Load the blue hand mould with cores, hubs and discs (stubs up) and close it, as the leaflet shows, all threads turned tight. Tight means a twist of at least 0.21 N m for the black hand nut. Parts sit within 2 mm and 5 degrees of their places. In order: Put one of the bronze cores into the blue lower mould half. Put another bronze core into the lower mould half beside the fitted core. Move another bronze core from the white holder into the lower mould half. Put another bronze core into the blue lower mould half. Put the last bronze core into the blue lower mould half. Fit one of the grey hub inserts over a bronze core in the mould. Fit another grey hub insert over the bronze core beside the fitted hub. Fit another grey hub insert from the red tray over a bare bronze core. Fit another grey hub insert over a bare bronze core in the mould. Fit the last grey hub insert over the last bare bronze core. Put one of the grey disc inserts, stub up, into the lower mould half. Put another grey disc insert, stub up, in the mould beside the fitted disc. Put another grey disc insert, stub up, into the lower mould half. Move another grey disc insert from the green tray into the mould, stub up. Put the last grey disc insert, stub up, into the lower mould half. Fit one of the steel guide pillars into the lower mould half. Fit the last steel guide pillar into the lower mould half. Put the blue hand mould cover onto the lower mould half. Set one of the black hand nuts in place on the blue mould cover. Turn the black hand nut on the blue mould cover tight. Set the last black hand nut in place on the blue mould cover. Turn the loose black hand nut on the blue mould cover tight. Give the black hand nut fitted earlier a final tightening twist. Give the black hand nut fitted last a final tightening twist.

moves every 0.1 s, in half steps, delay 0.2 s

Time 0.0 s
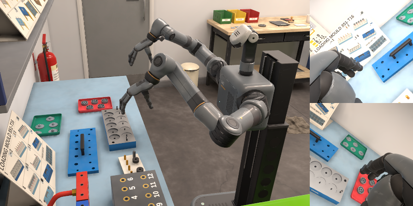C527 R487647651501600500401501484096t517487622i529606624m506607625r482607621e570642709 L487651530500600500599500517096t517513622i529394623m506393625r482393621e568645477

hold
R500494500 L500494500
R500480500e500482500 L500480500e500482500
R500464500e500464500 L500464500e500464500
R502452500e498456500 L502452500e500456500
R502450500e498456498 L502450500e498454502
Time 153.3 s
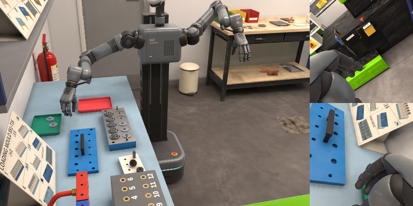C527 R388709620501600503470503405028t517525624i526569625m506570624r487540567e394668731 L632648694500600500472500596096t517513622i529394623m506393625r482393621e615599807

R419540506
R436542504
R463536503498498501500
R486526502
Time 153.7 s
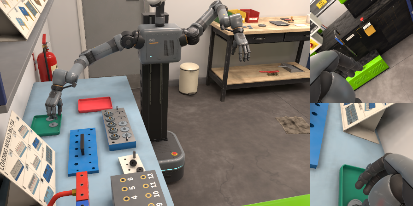C527 R368716621501600503470503405028t517525624i526569625m506570624r487540567e394667730 L632648694500600500472500596096t517513622i529394623m506393625r482393621e615599807

R498514501
hold
hold
hold
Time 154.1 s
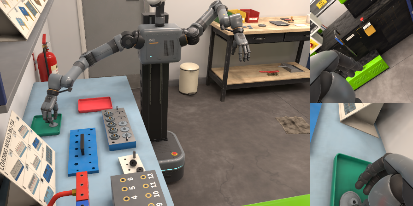C527 R363722622501600502471503404028t517525624i526569625m506570624r487540567e395669729 L632648694500600500472500596096t517513622i529394623m506393625r482393621e615599807

R498506501t500504500i500497500m500497500
R498512501t500506500i500495500m500495500
R498516501501500502500
R500518500t500505500i500495500m500495500
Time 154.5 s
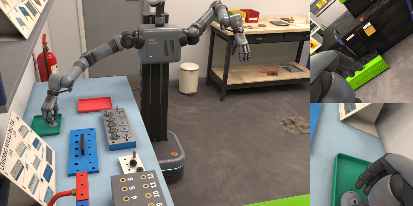C527 R363722622501600502471502404027t517525624i525569625m506569624r487540567e395669729 L632648694500600500472500596096t517513622i529394623m506393625r482393621e615599807

R500518500t500505500i500495500m500495500
R500514500t500505500i500495500m500495500
Rt500505500i500495500m500495500
R501504502t500501500i500495500m500495500
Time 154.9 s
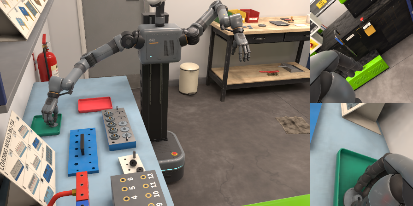C527 R362726622500600503471503404014t517532624i525562625m506563625r487540567e396671729 L632648694500600500472500596096t517513622i529394623m506393625r482393621e615599807

Rt500502500i500498500m500499500
R500504500t501506498i500499499m500498499r500500499
R500496500t501512497i500498499m500497498r500500497
R500484500t502514495i500496498m500495497
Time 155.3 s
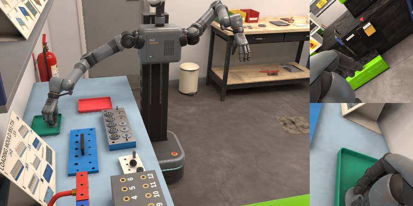C527 R363727622500600503471503404009t516533624i524558625m506559625r487540567e396671729 L632648694500600500472500596096t517513622i529394623m506393625r482393621e615599807

R501466502t501512496r500500497
R507450502i499494498m500493497r500500497
R525436502r500500497
R549430503r500500497
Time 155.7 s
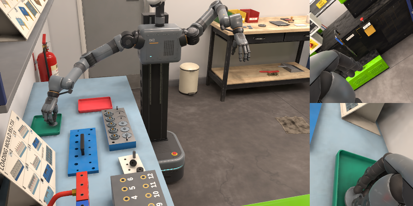C527 R363723622500600503471503404007t517536623i525559625m506560625r487540564e396670729 L632648694500600500472500596096t517513622i529394623m506393625r482393621e615599807

R575448505
R596474505m500494498r500501497
R605492506e497504515
R605500506502498499500
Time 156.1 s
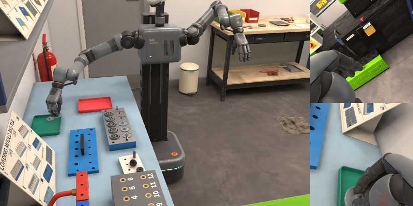C527 R373710623500600503470502405007t516536623i525559625m506560624r487540560e393666733 L632648694500600500472500596096t517513622i529394623m506393625r482393621e615599807

R605502506r500501498
R605502506
R605500506
R605500506
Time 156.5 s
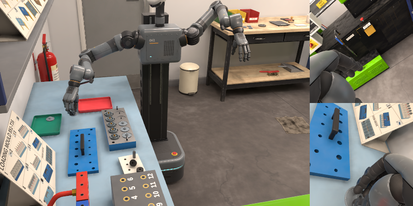C527 R396709624500600503471503404007t516536623i525559625m506560625r487542558e393668736 L632648694500600500472500596096t517513622i529394623m506393625r482393621e615599807

R605502506500498500500
R603502507
R603500507
R605500506
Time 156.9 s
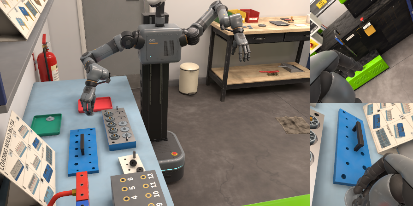C527 R419709626500600503471503404007t516536623i525559625m506560625r487542556e396672732 L632648694500600500472500596096t517513622i529394623m506393625r482393621e615599807

R605500506502498499500e525516458
R602502506e528514456
R593508505
R578516505
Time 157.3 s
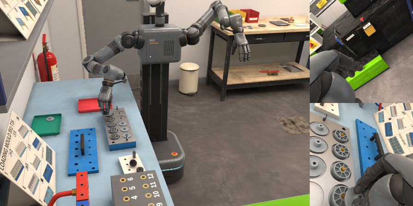C527 R442709627500600503472503404007t516536623i525559625m506560625r487542556e400676724 L632648694500600500472500596096t517513622i529394623m506393625r482393621e615599807

R548522504
R517524501
R503516500
hold
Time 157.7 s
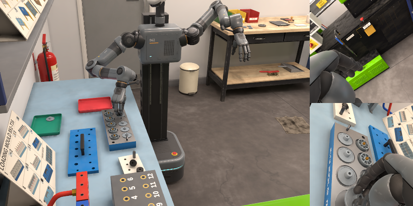C527 R459712628500600503472503404007t516536623i525559625m506560625r487542556e407680718 L632649694500600500472500596096t517513622i529394623m506393625r482393621e615599807

hold
hold
R498502501
R497504505497500500500
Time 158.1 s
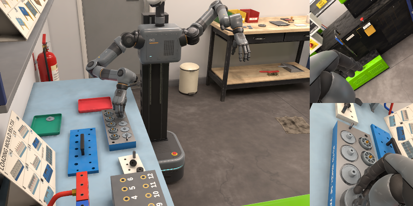C527 R460714628500600503472503404007t516536623i525559625m506560625r487542556e407681718 L632648694500600500472500596096t517513622i529394623m506393625r482393621e615599807

R498506507
R498508504
R500508500
R500510500
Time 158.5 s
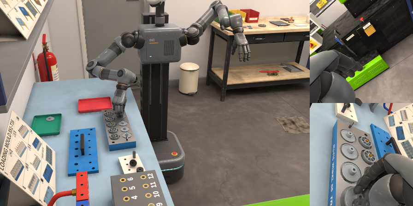C527 R459715629500600502472502404007t516536623i525559625m506560625r487542556e407681719 L632648694500600500472500596096t517513622i529394623m506393625r482393621e615599807

R500510500
R500510500
R500508500
hold
